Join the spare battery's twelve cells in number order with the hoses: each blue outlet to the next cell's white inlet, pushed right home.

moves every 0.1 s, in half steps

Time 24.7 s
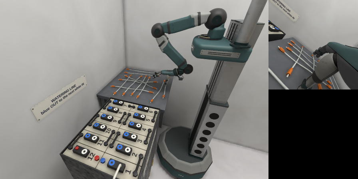C532 R554627486454588512418453533096t515488623i521606624m504606625e543531494

hold
Rm500498500
Ri498500500m500481499
Ri496500500m500456485
Ri495500500m501444462
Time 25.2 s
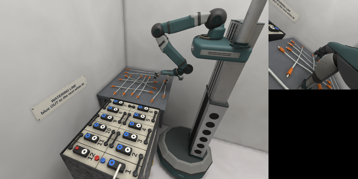C532 R554627486454588512418453533087t515488623i519605624m504574618e543531494

Rm502457456
Ri498500500m502481467
Rm501495486
Rm501498493
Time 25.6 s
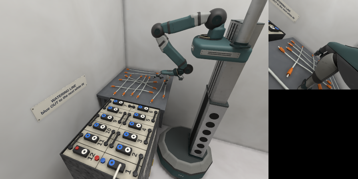C532 R554627486454588512418453533072t515488623i516605624m506544579e543531494

Rt500501500i499499500m500500495
R490488497496500498500t500511501i499489501
R476470494490500497500t500514501
R450452491481500492500t500514499i500485496
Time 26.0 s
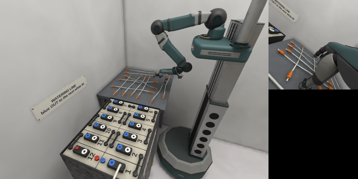C532 R551623486456589508417456535055t515499624i515595625m506544574e542526494

R426440489473502487500t500512493i500487489
R410434490469504486500t500513486i501486483
R404434489467506485500t500511484i501489486
R403436486468508483500t501511488i501490493
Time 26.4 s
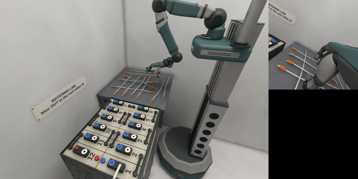C532 R532610483465593490415473546031t516515610i516577608m506544574e541493488

R402438483469510481500t501506496i500501500
R403438482471512482500t501509497i501493498m500500499
R403438477472512480500t501504499i501496499m500499500
R408436473473512479500t500503499i501495499
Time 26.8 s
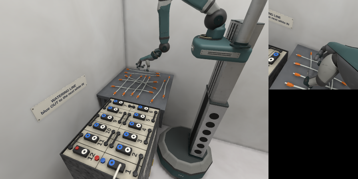C532 R513598478476593472417495556019t517523606i517571607m506543574e551466480

R412432468476512478500m500500501
R423426462476514478500
R434420455477514479500t500500499i500496499
R455414448478514477500t501511496i502487495m500500497
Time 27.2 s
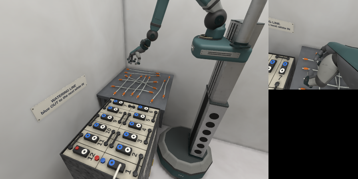C532 R498582469486590459424517563018t517523606i517568607m506544574e562451473

R478410445481514476500t500501500i500501500m500500499
R507408445482516474500t500499501m500500501
R532410449484518475500m500500502
R554414454487518474500i499503501
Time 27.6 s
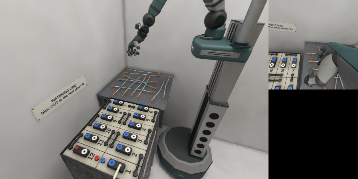C532 R500563458495586449437537568017t517525606i517570607m506543574e576440468

R570420463488520475500
R579422468489522474500
R583426472491522475500
R581424476494522474500
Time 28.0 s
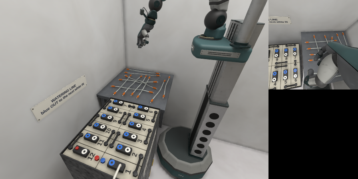C532 R516547452501582443455551573018t517524606i517570607m506543574e595431466

R578424478494522474500
R563428480497520476500
R543436480499514481500
R520456484499508488500
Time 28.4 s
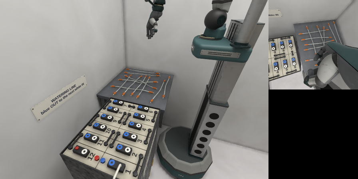C532 R528532448505580441473558577018t517524606i517570607m506543574e611427466

R507480490
hold
hold
hold
R500504500
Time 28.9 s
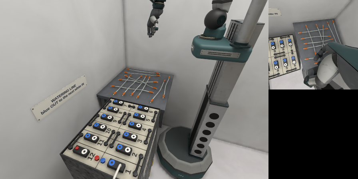C532 R528531447505580441474559577018t517524606i517570607m506543574e612427466

R500512500e497512501
R500524500e498526499
R500536500e500538500
R500544500e497542501
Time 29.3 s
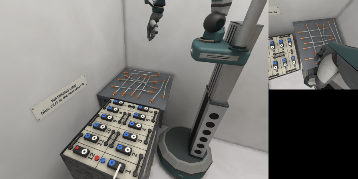C532 R528536447506580441474559577018t517524606i517570607m506543574e612432466

R502554501e494544499
R499550502e494544499
R499544502e497544501
R500542500e500544500
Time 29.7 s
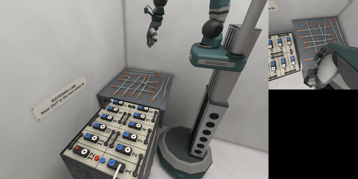C532 R528547448506580441474559577018t517524606i517570607m506543574e611440466

R502544501e500544500
R500544500e498544499
R500542500e500544500
R500542500e500544500
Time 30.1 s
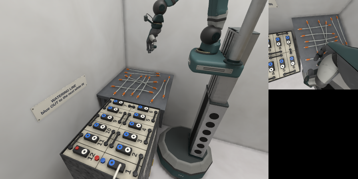C532 R528556447506580441474559577018t517524606i517570607m506543574e611449466

R500544500e498544499
R500540500e500542500
R500540500e500542500
R500540500e500542500
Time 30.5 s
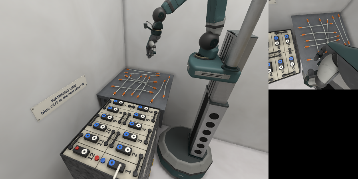C532 R528564447506580441474559577018t517524606i517570607m506543574e611458466

R500540500e500542500
R499540502e500542500
R499542502e500542500
R500542500e500544500
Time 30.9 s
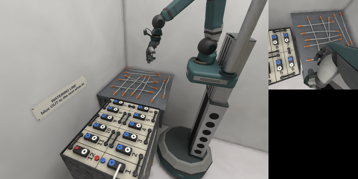C532 R528573448506580441474559577018t517524606i517570607m506543574e611467466

R500540500e502544501
R500532500e506544501
R502520501e506530501
hold
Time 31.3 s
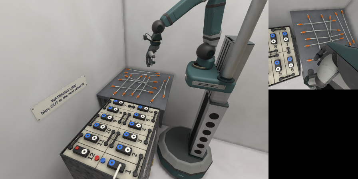C532 R528578447505580441474559577018t517524606i517570607m506543574e612475466

hold
R500502500
hold
hold
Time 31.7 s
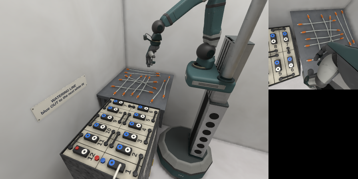C532 R528578447506580441474559577018t517524606i517570607m506543574e612475466

R507498488500492500500
R514494474501482503500
R523490458501472507500
R526488448501466510500
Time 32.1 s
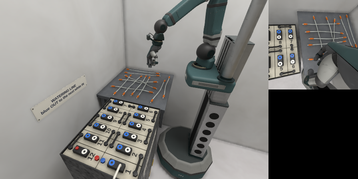C532 R532577441511581442461557572018t517524606i517570607m506543574e615475466

R529488443501464512500
R528488445501464510500
R524490452500468509500
R519492460501476507500
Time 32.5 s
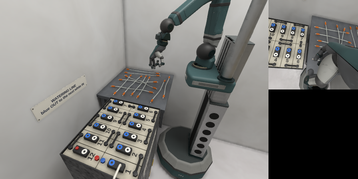C532 R537575432519582446441553561018t517524606i517570607m506543574e621474467

R511496476501486503500
R504498488
R500500496500500500500
hold
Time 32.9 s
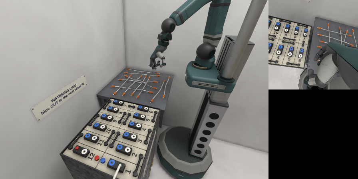C532 R538575430521582447439553559018t517524606i517570607m506543574e621474467

hold
B498500494
R500500500 B495500484
B492500471
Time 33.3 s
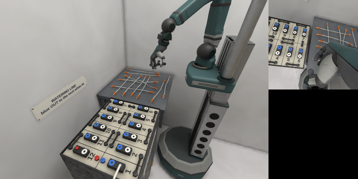C532 R538575432519582447440553560018t517524606i517570607m506543574e622474467

B488500459
R501500503 B485501448
B482501438
B480501431
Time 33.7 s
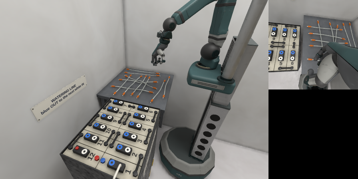C532 R540575445511582444450553569018t517524606i517570607m506543574e628474467

B478501426
B477502420
B476502418
R499500502 B476502417
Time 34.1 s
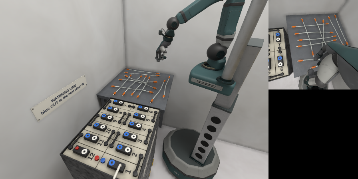C532 R548575462498582443467553578018t517524606i517570607m506543574e638474464

B476502419
B477502421
B478502426
B480502433
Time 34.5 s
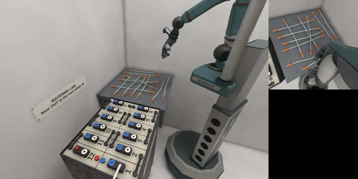C532 R558575478485582445485553584018t517524606i517570607m506543574e647474459

B483501441
R500500500 B485501451
B488501461
R500500500 B492501472
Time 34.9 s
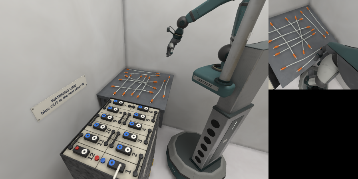C532 R566574485478582448497553585018t517524606i517570607m506543574e652474455

B496501484
R497500501 B502500493
B515500493
R500500500 B532500487
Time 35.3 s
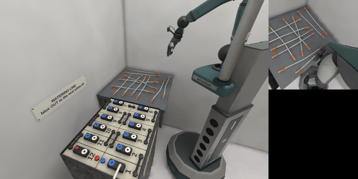C532 R566574489477583449498552585018t517524606i517570607m506543574e652474456

B546500479
B552499475
B549499476
B539499481
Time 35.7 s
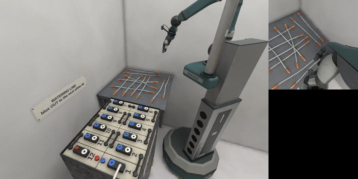C532 R561575515474582450504553585018t517524606i517570607m506543574e646474474

B523500489
hold
hold
hold
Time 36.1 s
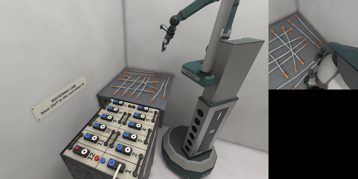C532 R561574519473582450505553585018t517524606i517570607m506543574e644474480

hold
hold
hold
hold
